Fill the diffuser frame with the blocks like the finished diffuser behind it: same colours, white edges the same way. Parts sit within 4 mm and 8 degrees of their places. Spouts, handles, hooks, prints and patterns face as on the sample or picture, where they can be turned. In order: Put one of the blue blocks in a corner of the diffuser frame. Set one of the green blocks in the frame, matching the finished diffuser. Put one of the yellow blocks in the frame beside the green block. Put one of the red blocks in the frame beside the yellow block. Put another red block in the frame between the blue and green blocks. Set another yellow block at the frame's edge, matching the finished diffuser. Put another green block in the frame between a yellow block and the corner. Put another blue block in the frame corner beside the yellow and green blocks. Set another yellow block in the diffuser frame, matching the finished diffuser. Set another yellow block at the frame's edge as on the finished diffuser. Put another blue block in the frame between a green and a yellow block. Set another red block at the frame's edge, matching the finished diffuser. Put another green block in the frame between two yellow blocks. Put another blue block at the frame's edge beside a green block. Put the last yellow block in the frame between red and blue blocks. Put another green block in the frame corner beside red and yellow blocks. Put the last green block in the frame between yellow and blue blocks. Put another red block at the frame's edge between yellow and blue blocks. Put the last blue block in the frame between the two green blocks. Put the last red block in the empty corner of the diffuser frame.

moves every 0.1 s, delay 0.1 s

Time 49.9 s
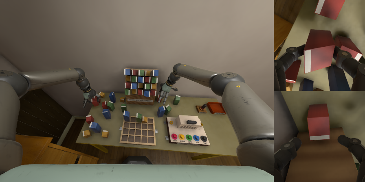C549 R556669383475597504485500401060t500460645i523602629m500538646r477602629e590567312 L407667363501600500591499542034t500527644i523411640m500475646r477411640e388556301

L526476488500483500500
L527480488500482500500
L527482487500481500500
L526484487499481500500
L526484488499481500500e506495505
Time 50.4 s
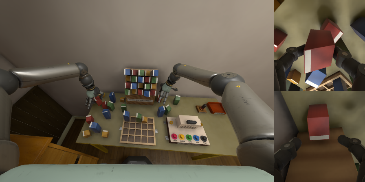C549 R556669383475597504485500401060t500460645i523602629m500538646r477602629e590567312 L421655357500600501573500569034t500527644i523411640m500475646r477411640e385552299

L527485488500482500500e508494506
L527487487500482500500
L528490487500481500500e511495508
L527492487500481500500e513493509
L527492488500481499500e512495508
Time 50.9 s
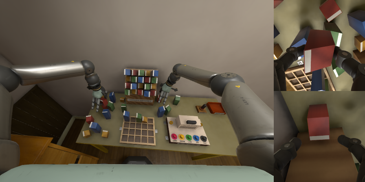C549 R556669383475597504485500401060t500460645i523602629m500538646r477602629e590567313 L435649351499600500544500590034t500527644i523411640m500475646r477411640e388549301

L527493488500482499500e514496509
L526494487499482500500e516492510
L526493487499482500500e516493510
L527493487500481500500e514498509
L527494487500481500500e516493509
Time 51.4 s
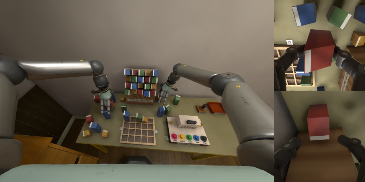C549 R556669383475597504485500401060t500460645i523602629m500538646r477602629e590567312 L450645344499600500510500599034t500527644i523411640m500475646r477411640e394545305

L526494487500482499500e519492509
L526493488500482500500e518496509
L527494487499481500500e519494509
L526496487499482499500e522493509
L527496487500482500500e521497509
